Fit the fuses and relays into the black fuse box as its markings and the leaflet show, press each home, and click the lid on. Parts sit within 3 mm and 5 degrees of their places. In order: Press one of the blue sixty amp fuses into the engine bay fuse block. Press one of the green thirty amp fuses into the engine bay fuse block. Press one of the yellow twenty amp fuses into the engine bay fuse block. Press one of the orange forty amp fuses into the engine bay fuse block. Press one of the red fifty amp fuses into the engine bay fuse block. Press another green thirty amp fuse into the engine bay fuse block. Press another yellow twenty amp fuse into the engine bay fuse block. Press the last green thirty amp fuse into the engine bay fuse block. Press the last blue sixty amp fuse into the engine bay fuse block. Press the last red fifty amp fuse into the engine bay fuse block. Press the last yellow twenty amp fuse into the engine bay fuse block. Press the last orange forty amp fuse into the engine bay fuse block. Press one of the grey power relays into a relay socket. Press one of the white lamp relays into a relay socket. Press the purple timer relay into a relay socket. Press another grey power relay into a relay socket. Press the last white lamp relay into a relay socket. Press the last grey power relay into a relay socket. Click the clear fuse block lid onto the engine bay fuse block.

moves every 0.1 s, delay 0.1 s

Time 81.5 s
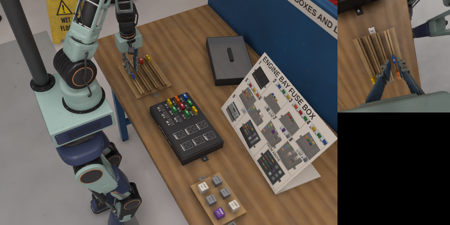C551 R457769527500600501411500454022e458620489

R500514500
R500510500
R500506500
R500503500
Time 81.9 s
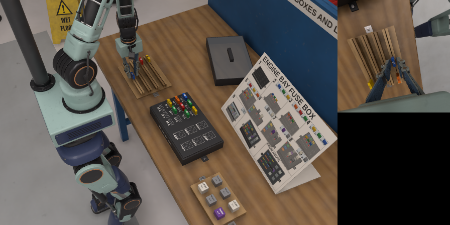C551 R457774527499600500411500454022e459623493

hold
hold
R500500500500500500478
hold
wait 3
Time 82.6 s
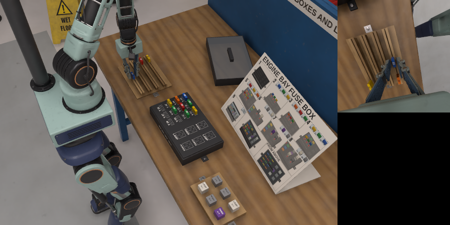C551 R457775527500600501411500454022e459623494

hold
hold
hold
R500499500
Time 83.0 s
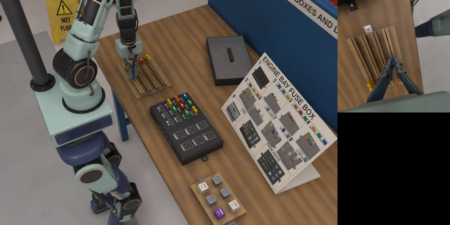C551 R457775527500600501411500454008e459623494

R500493500
R500486499
R502476497
R506470492
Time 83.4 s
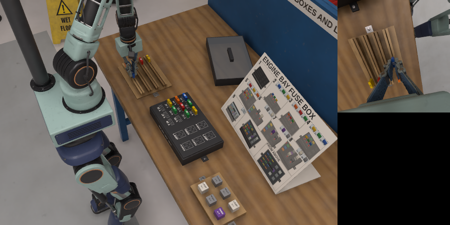C551 R457770527500600501411500454008e458620488

R514467482
R522469471
R528477464
R532486460
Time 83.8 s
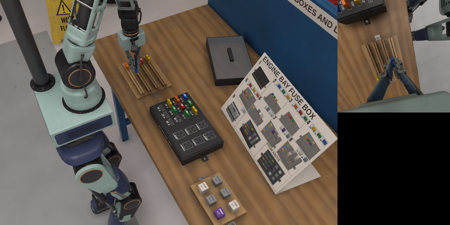C551 R464757518500600501411501454008e452612469

R534493457
R534496456
R534498456
R534499457
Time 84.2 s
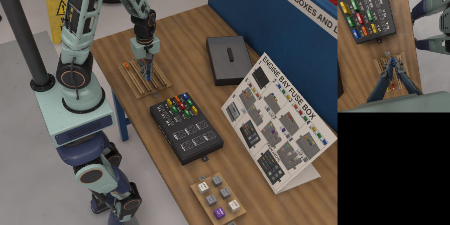C551 R479754500499600502411500454008e451610458

R534500457e507502479
R534501457e510504479
R534502457
R532504460
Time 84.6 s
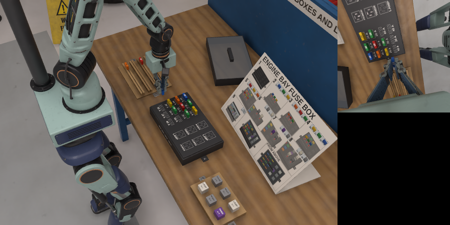C551 R494754481500600501411500454008e455612449

R529507464
R524510470
R517515479
R510517488
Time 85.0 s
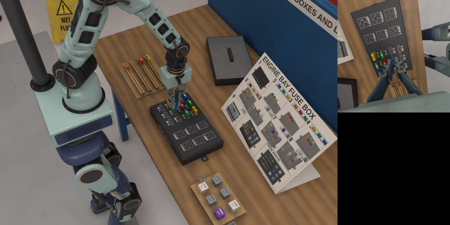C551 R505758466500600501411500454008e462616442

R505515495
R502510499
R500505500
hold
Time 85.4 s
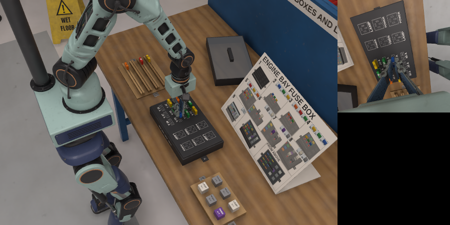C551 R507763464500600501411501454008e467618442

hold
hold
hold
R500502500
R500504500
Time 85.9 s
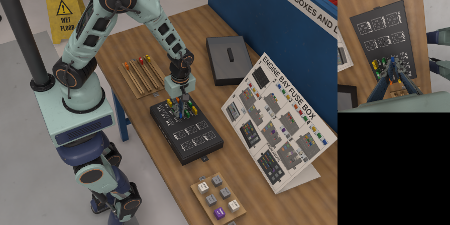C551 R507764464500600501411501454008e467618442

R500506500
R500506500
R500507500
R500508500
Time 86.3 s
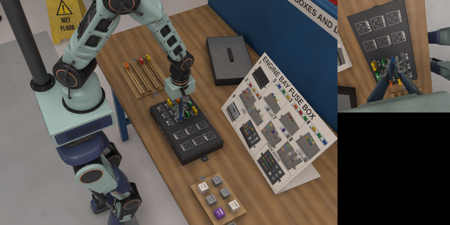C551 R507766464500600501411501454008e469620442

R500510500
R500510500
R500511500500500500500
R500509500
